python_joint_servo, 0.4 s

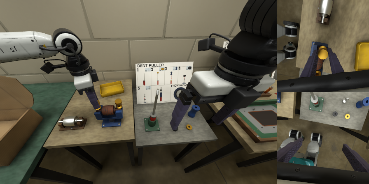R joints 116 56 -83 134 -59 100 -99, 280 -199 214, 0 0 -100, 0 -100 0, 128. L joints 111 35 -104 99 -74 85 -11, 462 151 137, 0 0 -100, 95 31 0, 31. Torso joints 321. Base. Camera 152 -10 476, 73 -9 -68, -12 -99 0
right.servo_j([2.033, 0.981, -1.456, 2.338, -1.033, 1.738, -1.723])
right.gripper.move(0.128)
left.servo_j([1.930, 0.612, -1.822, 1.724, -1.288, 1.490, -0.189])
left.gripper.move(0.031)
torso.move(0.321)
base.move(0.000, 0.000, 0.000)

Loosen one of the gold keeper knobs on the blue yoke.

right.servo_j([2.031, 0.982, -1.458, 2.338, -1.035, 1.737, -1.724])
left.servo_j([1.985, 0.592, -1.902, 1.719, -1.244, 1.437, 0.754])
left.gripper.move(0.018)
